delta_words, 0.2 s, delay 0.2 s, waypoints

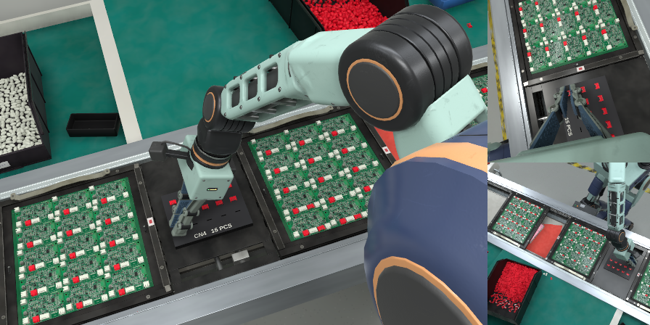R -165 832 526, -40 91 -13, -30 0 95, 8. Base. Camera 898, -4 78 62, 100 6 0

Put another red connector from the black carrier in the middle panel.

R right 1 up 8 tipleft 1 close 2 B500500500
